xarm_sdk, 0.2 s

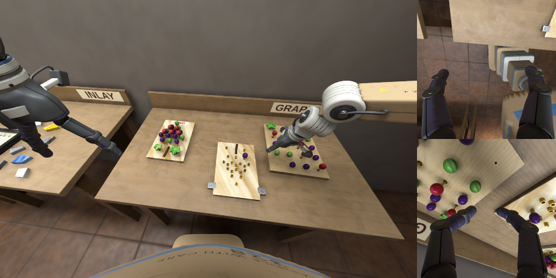R 469 -286 90, 38 4 -93, -49 86 -16, 33, tips 0 -25 146, 0 25 147. L 274 270 320, 0 0 -100, 0 -100 0, 126, tips 0 75 146, 0 -74 147. Base. Camera 97 -1 558, 66 0 -75, -1 -100 0
right.set_servo_cartesian([469.0, -286.1, 90.1, -169.9, 19.9, -146.8])
right.set_gripper_position(225)
right.move_thumb(0.0, -25.2, 146.1)
right.move_index(0.0, 24.8, 147.0)
left.set_servo_cartesian([274.1, 270.1, 320.4, 180.0, 0.1, 0.0])
left.set_gripper_position(850)
left.move_thumb(0.0, 74.6, 146.0)
left.move_index(0.0, -74.0, 146.6)
base.move(0.0, 0.0, 0.0)

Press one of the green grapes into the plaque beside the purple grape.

right.set_servo_cartesian([473.0, -314.7, 85.6, -169.3, 19.9, -146.5])
right.move_thumb(0.0, -25.7, 146.1)
right.move_index(0.0, 25.0, 146.9)
left.set_servo_cartesian([274.0, 269.8, 320.5, 180.0, 0.1, 0.0])
base.move(0.0, 0.1, 0.0)
